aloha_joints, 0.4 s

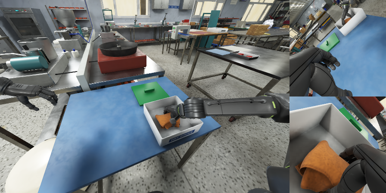R joints 113 66 -125 136 49 -57 73, 440 -200 819, 0 0 -100, 98 20 0, 68, tips 12 -1 104, 17 79 105, 3 79 105, -11 80 102, -22 78 90. L joints 116 72 -108 81 138 -80 -69, 493 360 962, 3 -13 -99, -23 96 -14, 55, tips 13 -5 105, 18 -73 105, 3 -73 105, -11 -73 102, -23 -75 92. Torso joints 578. Base. Camera 137 -13 1258, 76 -12 -64, -16 -99 0
[2.018, 1.249, -1.887, 1.408, 2.417, -1.400, -1.206, 0.69, 0.013, -0.005, 0.105, 0.018, -0.073, 0.105, 0.003, -0.073, 0.105, -0.011, -0.073, 0.102, -0.023, -0.075, 0.092, 1.973, 1.144, -2.186, 2.373, 0.861, -0.995, 1.269, 0.85, 0.012, -0.001, 0.104, 0.017, 0.079, 0.105, 0.003, 0.079, 0.105, -0.011, 0.080, 0.102, -0.022, 0.078, 0.090, 0.578, 0.000, 0.000, 0.000]

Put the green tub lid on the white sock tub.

[2.018, 1.250, -1.887, 1.409, 2.417, -1.400, -1.206, 0.69, 0.013, -0.005, 0.105, 0.018, -0.074, 0.106, 0.003, -0.074, 0.105, -0.011, -0.073, 0.102, -0.023, -0.076, 0.091, 2.064, 1.155, -2.129, 2.374, 1.023, -1.042, 1.187, 0.84, 0.013, -0.001, 0.104, 0.017, 0.080, 0.105, 0.003, 0.079, 0.105, -0.011, 0.080, 0.102, -0.023, 0.081, 0.089, 0.578, 0.000, 0.000, 0.000]
